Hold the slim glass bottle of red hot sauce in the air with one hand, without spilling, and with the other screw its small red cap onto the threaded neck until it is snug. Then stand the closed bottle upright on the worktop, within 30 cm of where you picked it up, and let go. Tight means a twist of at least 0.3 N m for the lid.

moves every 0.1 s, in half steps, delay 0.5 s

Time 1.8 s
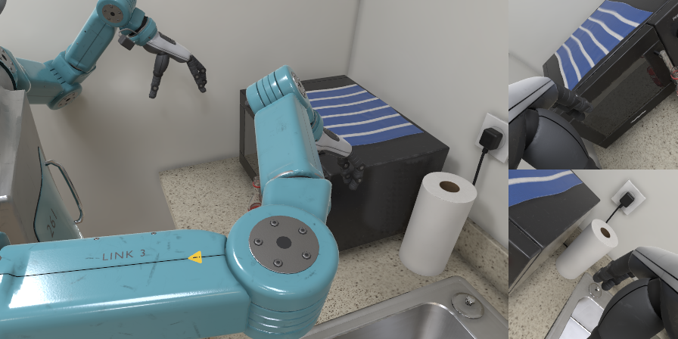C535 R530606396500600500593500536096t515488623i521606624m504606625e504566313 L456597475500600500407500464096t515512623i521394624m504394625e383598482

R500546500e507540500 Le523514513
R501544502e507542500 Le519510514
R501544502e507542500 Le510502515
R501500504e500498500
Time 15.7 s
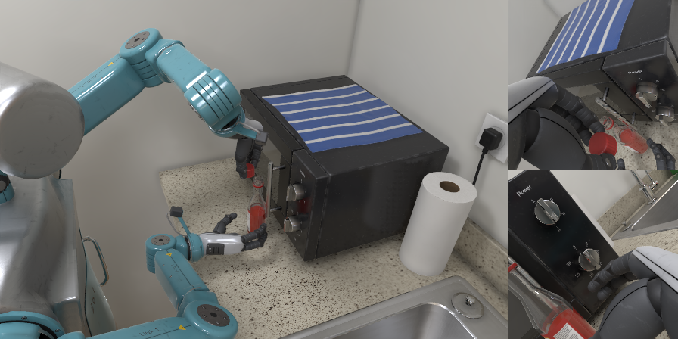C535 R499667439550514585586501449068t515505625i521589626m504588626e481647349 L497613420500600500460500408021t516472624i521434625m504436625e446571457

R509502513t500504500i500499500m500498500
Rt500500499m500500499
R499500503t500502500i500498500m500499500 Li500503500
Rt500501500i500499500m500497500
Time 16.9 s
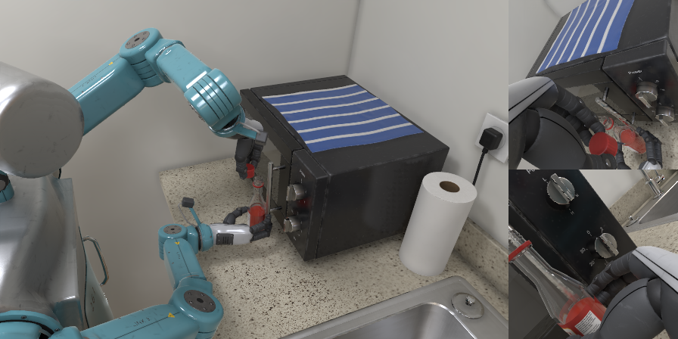C535 R504669448551514585586501448048t515516624i521580626m504577625e474646355 L497613420500600500460500408022t516472624i521434626m504436625e446571457

Rt501515497i500491498m500493498 Lt500496499i499503499
Rt502526494i500486497m500490498 Lt500494499i499504499m500501500
Rt502529492i499482495m500490497 Lt501492498i500505499m500502500
Rt502529492m500489497
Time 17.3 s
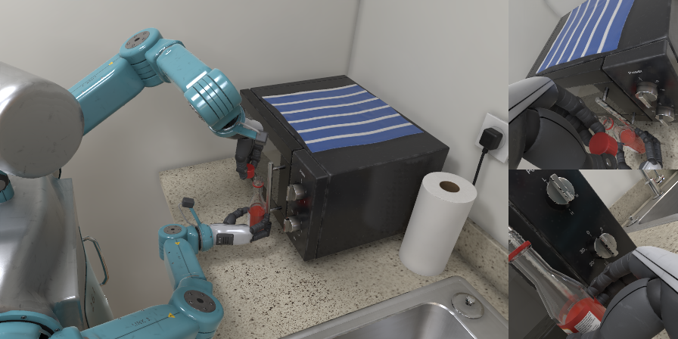C535 R504669448551514585586501448042t515518625i521574626m504575626e474646355 L497613420500600500460500408022t516472625i521434625m504436624e446571457

Ri499482495
Lt501494499
Lt500496500i499504499m500501500
hold
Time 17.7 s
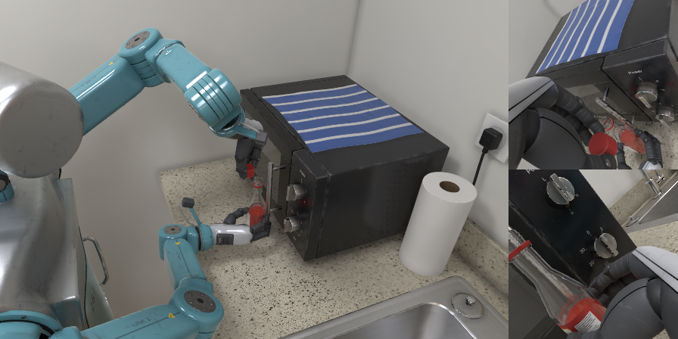C535 R504669448551514585586501448039t515519624i521573625m504574625e474646355 L497613421500600500460500408021t515472624i521434625m504436625e446571457

Lt500497499
R499498498 L500502500500494500500i500503500
R495494496 L500502500500488500500e502492489
R492486491 L500502500500478500500t500497500e501480480
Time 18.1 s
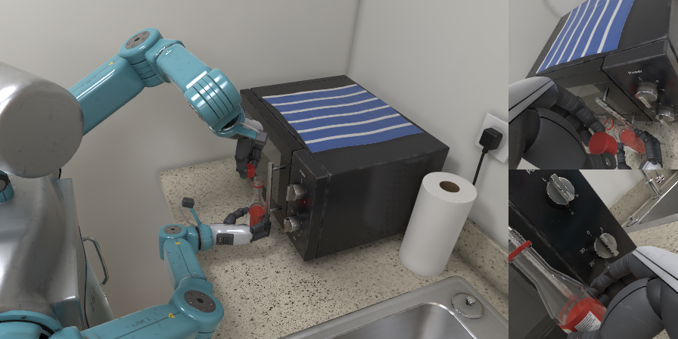C535 R504669448551514585586501448039t515520624i521573625m504573625e474646355 L497613421500600500460500408021t516471624i521434625m504436625e446571457

R489478483e522490490 L499500498500466500500e504474471
R487472470500496500500e538480482 L499502498500456500500i500502499m501500500e506472462
R488470457500494500500e549478469 L502504499500448500500t500498499e507472457
R490470446499492498500e554478459 L502504499500444500500i500501499m500499500e508474454
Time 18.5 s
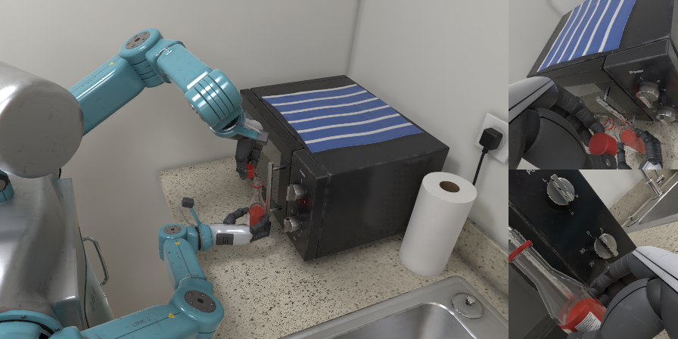C535 R503668447551514585586501448039t515520624i520573625m504573625e475646355 L497613421500600500463500407022t516472624i521434626m504437625e447571457

R490472439499490498500e557478452 L500504500500446500500e506478455
R491472433500488500500e555478449 L500502500500446500500e507482457
R491472433500490500500e549478448 L500504500500448500500t501494499i500504499m500502499e508488461
R493476440502490499500e540480452 L499508498500456500500t501491498i500506499m500503499e508494468
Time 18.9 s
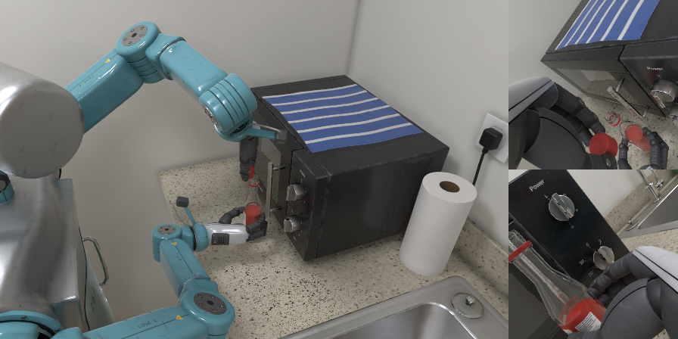C535 R501664443550514586586501450039t515520624i520573625m504573625e480644352 L497614421500600500489500401022t515473625i521434626m504436625e447566451

R493480450502492499500e531482460 L500510500500464500500t501490498i499507498e509500477
R495484465500494500500 L500512500500476500500t501492498e506500484
R497488478500496500500 L500514500500488500500t501494499i499505499m500501500e503500491
R498494489 L498512501t500495499i500504499e500496493
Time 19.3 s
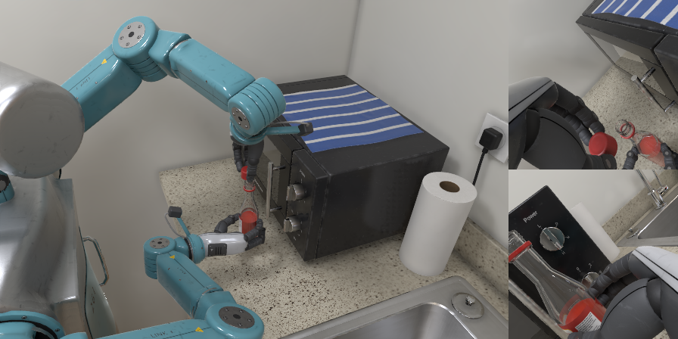C535 R498658429543514589590501457039t515520624i520573625m504573625e491639342 L497615421500600500530500405023t515472624i521434625m504436625e449561442

L498508501t500496499e498494494
Li500503499e499496496
R500500500 L500502500t500497500
Lm501500500
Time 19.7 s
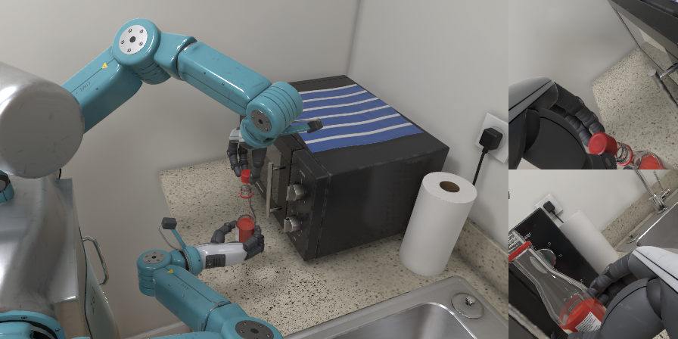C535 R497654420538514591592501462039t515520624i520573625m504573625e498635334 L497617420500600500551500414021t516471624i521434625m504437625e450561437

L500500500
hold
L499500498
R499498498498500501500 L499504498i500502500m499500500e497492492
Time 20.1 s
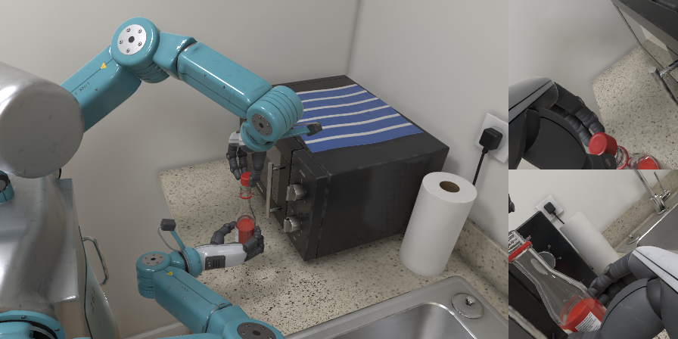C535 R497654419538514592592500462039t515520624i520573625m504573625e499635333 L497619421500600500552500414022t515472624i521434625m504436625e450560435

L498508497t501497499e497490488
R499498498498500501500 L498510497t501498499i500501500e498492489
R499500498 L499514498e499498496
L500516500
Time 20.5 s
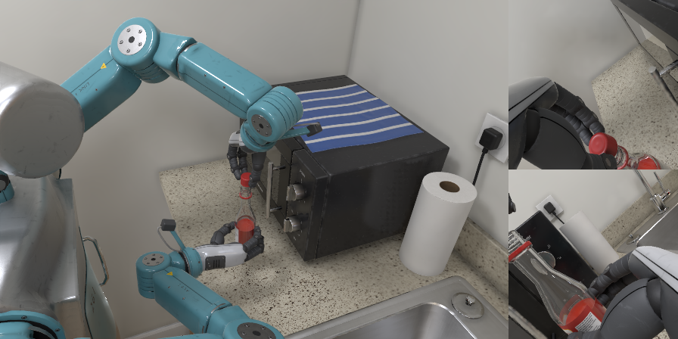C535 R497654419538514592592501462039t515520624i520573625m504573625e499635333 L497619420500600500552500414022t515472625i521434625m505436625e450560435

L497516499t500496499i500503499
L499516498
L500514500i500503499
Rt505529492 L500512500t500495499i500504499m500502499
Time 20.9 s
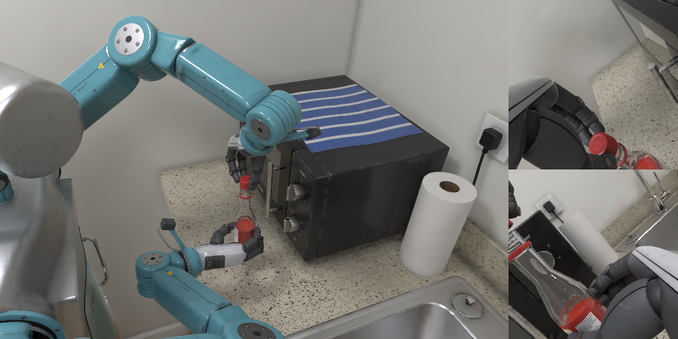C535 R496653419537515591592501462039t515520624i520573625m504573625e499635332 L497621420500600500552500414022t516472624i521434625m504436625e450559434

L500506500
L500502500
R500498500500496500500 L500502500500512500500
R502498499500494500500 L500502500500528500500
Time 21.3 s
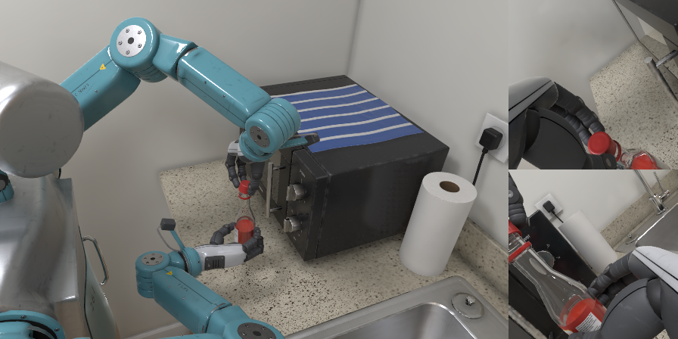C535 R496654418538516591592501462039t514519624i520572625m504573625e499635332 L497624420500600500552500414022t516472624i521434625m504436625e451560434

R503498498500488500500 L500500500500548500500
R503498498500484500500 L500502500500568500500t500494499i499505499
R503498498500480500500 L500502500500584500500t500493499
R504498499500478500500 L498500501500592500500
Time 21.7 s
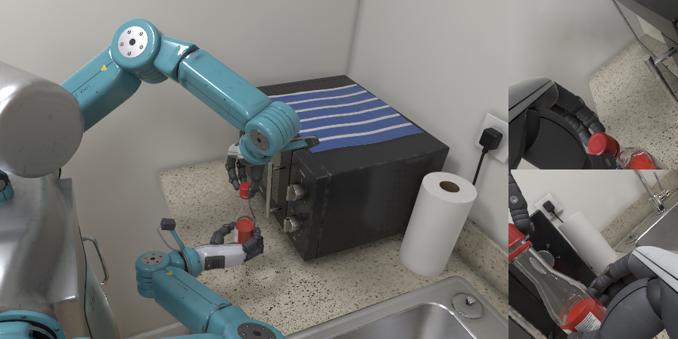C535 R496654419537516592593501462039t515519624i520572625m504573625e499635332 L497625420500600500551500414021t516472624i521434625m504436625e451560434

R503498501500476500500e522470471 L498502501500594500500t500493498
R504498499502476499500e522458476 L500502500500596500500t500494499
R504498499500476500500e519450482 L500502500500596500500t500495499i500504499
R504498499500476500500e517444486 L500500500500596500500t499496499
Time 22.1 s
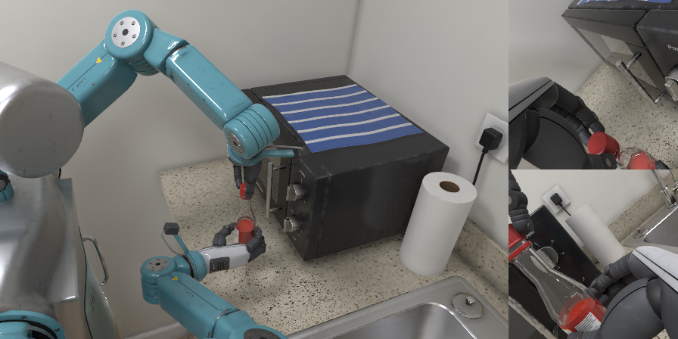C535 R497654418528516595596501471039t515519624i520572625m504573625e501633329 L497625420500600500512500401021t516471624i521434625m504436625e447557438

R504498499500476500500e514446488 L498502501500596500500
R506498498500476500500 L498502501498596501500m501501500
R506498498499476498500 L500502500498596501500
R504498499499478498500 L500502500500596500500e458550562
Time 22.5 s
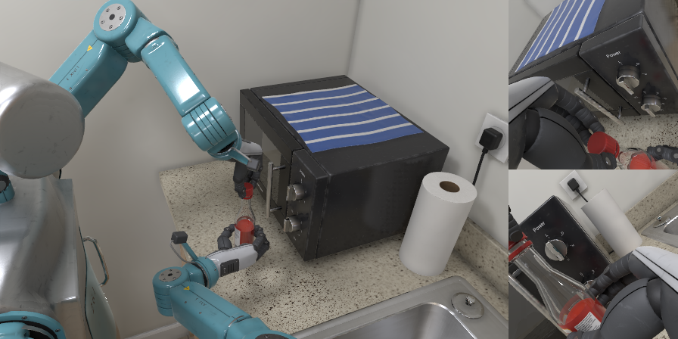C535 R497654419511515598599501488039t515519624i520573625m504573625e506627323 L497625420500600500445500417021t516471624i521434625m504436625e439556451

R504498499500478500500 L499502503500596500500
R506498501500478500500 L499502503498594501500t500494498
R506500501500478500500 L501502502498592501500t500486496i500510498m500504499e502568532
R506500501500478500500t502529492 L501502502500592500500t501477492i500516495m500507497
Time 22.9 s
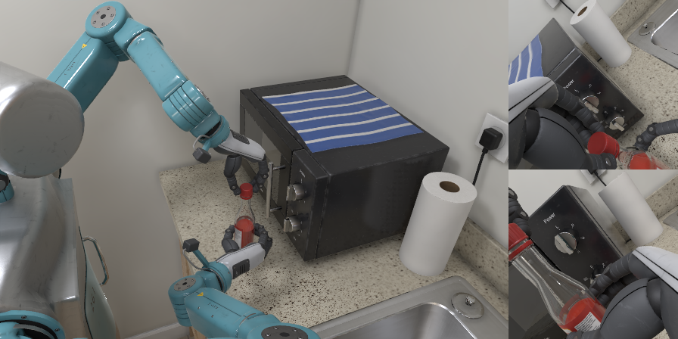C535 R497654419494515599600501506039t515519624i520572625m504573625e509616319 L497625420500600500404500474021t516472624i521434625m504436625e428561468

R503498501500478500500 L501502502500588500500t502473490i499519493m500509496
R504498499500480500500 L501502502500582500500
R503500501500482500500 L502502499500570500500i499518494
R503500501500486500500 L502500499500554500500
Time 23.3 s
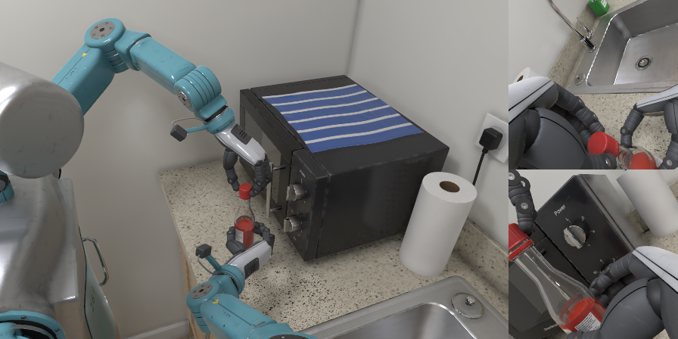C535 R497654419478516596597500523039t515519624i520572625m504573625e510612314 L497625420500600500409500542021t516471624i521434625m504436625e421573479

R502500499500490500500 L500500500501540502500
R502500499500494500500 L500500500501530502500t501478493i499515495m501506498
R500500500500494500500 L500500500500526500500t501482494i498513496m500505498
R500500500500494500500 L500500500502524499500
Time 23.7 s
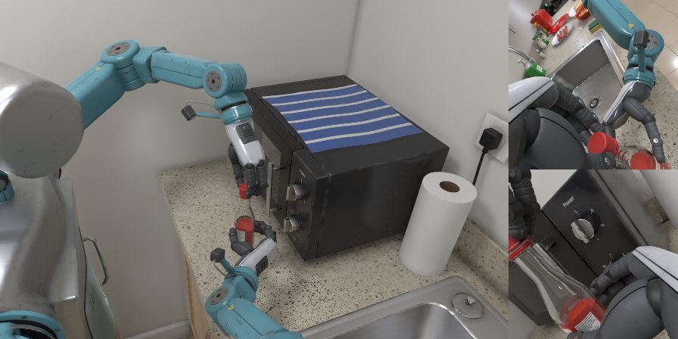C535 R498654419463516592593500537039t515519624i520572625m504573625e511611309 L497625420500600500451500587019t516470624i521435625m504437624e426585481

R500498500500494500500 L500500500502524499500t501479493i499514495m500506498
R500498500500494500500 L500500500500524500500t500477491i500517494m501507497
R503500501500494500500 L500500500501524502500t500474490i500519493m501507497
R503500501500494500500 L500500500501524502500
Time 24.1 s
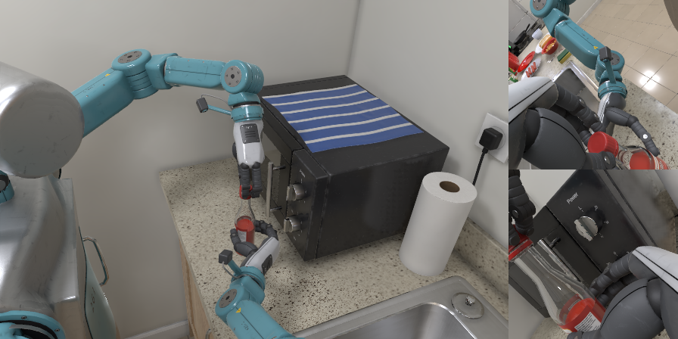C535 R498654419457516589590500544039t515519624i520572625m504573625e511611307 L497625420500600500478500597019t516470624i522435625m504437625e433589478

R500498500500494500500 L499500498500524500500t498474490e519498485
R500498500500494500500 L499500498500524500500
R500498500500492500500 L500500500502524499500
R500500500500492500500 L500500500502526499500
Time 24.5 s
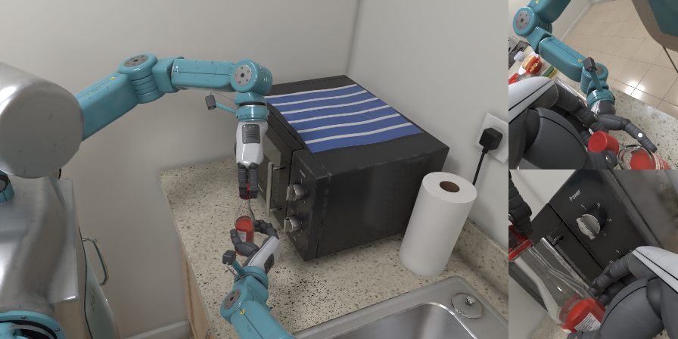C535 R498654419453516587588501548039t515519624i520572625m504573625e511611307 L497625420500600500495500600019t518470624i521435625m504438624e437590476

R500500500500492500500 L500500500500526500500
L500500500500526500500t495474490i498520493m500504499
R501500502500494500500 L500500500500526500500
R501498502501492502500 L500500500501524502500t492474490
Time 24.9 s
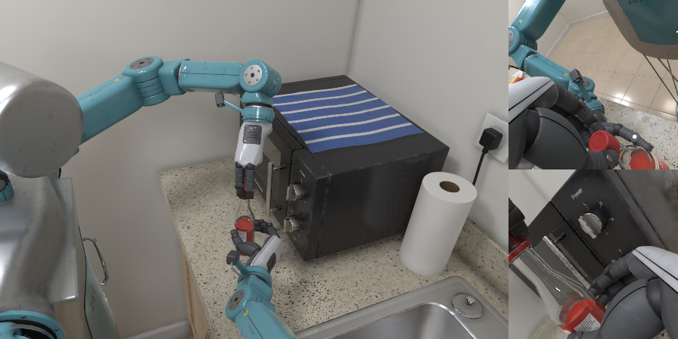C535 R498654419449516585586501552039t515519624i520572625m504573625e511612305 L497625420500600500514500599018t520470624i522434625m504439624e441591473

R500498500501492502500 L500500500503524501500e512494482
R502498499500492500500 L499500498502526499500
R500498500500492500500 L497500499500526500500t490475490i501522492e512488482
R500500500500492500500 L500500500501526502500
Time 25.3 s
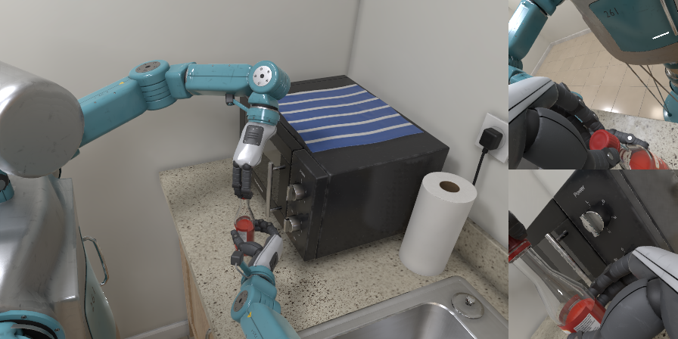C535 R498654419446516583584500554039t515519624i520572625m504573625e511613305 L497625420500600500530500595017t522469624i520434625m504440624e444591470

Re501496502 L501498502503518501500t488476490i501523492
L499498498500510500500
Lt487476490
hold
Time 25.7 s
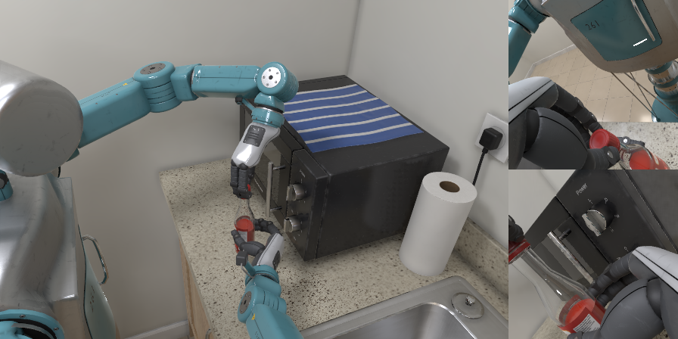C535 R498654419442516580581501558039t515519624i520572625m504572625e510614304 L497625420500600500546500589016t522468624i519433625m503441624e447591466

Lt486476490m502503499
R497498499498496501500t502531491i500484497m501491498 L500500500503510501500
R497498499498494501500 L498500501503518501500
R500498500500494500500 L500500500500516500500
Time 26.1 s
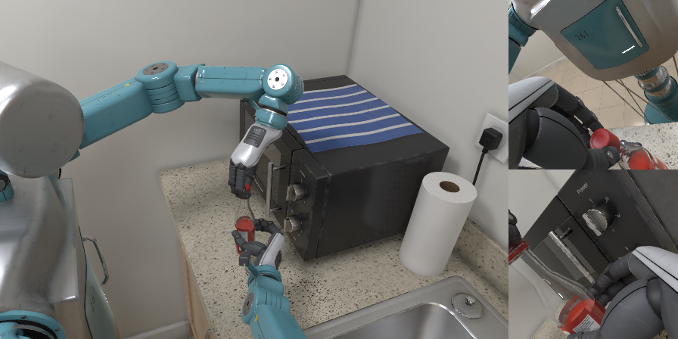C535 R498654419441516579580500560039t515518624i520571624m504572624e511614304 L497625420500600500555500584016t522468624i520433626m503441624e450590464

R500500500 L502500499500508500500t498479492i499522492m500505498
L500500500500502500500t509492498i500504499
Lt510491497i500502500m500507497
Li500503500m500508498
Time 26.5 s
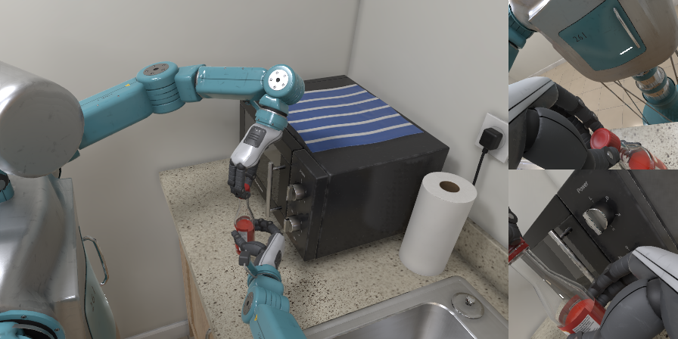C535 R498654419440516578579501561039t514519624i521572625m504573625e511614304 L497625420500600500559500581012t511466623i521434625m505443624e451590462

Lt505514506i501487505m499498501
Lt505510506i501492505m499503501
Lt505508506m500504501
Lt502501503i500500502
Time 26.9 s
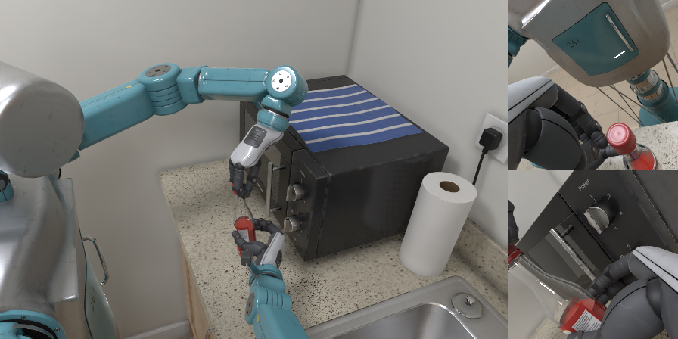C535 R498654419439516577579501562039t515519624i521573626m504573625e511614304 L497625420500600500562500579000t510451618i520453620m505442624e451590461

R500500500500498500500t506529492i500482495 Lt500497501i500503501m500505500
Lt500508500i500493500m500493500
Lt500514499i500483500m500489499
Lt500519500i500479499m500483500
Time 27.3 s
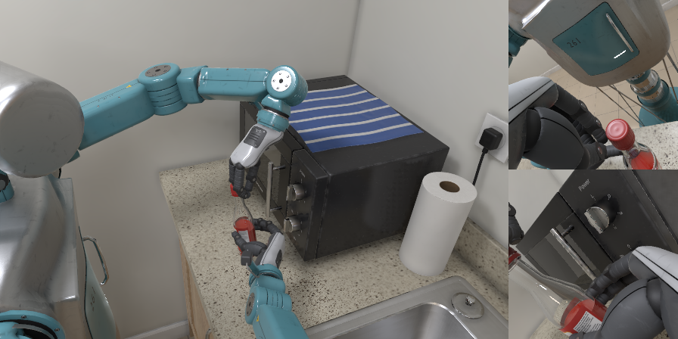C535 R498654419439516577578501562039t513520624i521572626m505574625e511614304 L497625420500600500562500579000t514459623i521445624m504443625e451590461

Lt500519500i499476498m500483500
Li499486498m500486500
R500498500500502500500 Li500496500m500492500
Li500503501
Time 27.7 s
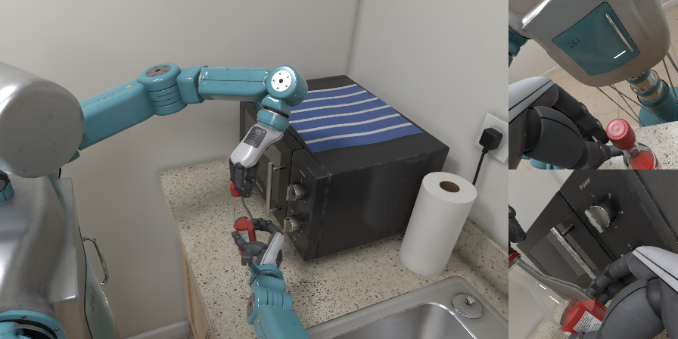C535 R498654419438517577578501563039t513519624i521572626m505574625e511614305 L497625420500600500562500579003t515462625i521443625m504444625e451590461

hold
L500496500i500503501
L500488500
L500478500500496500500
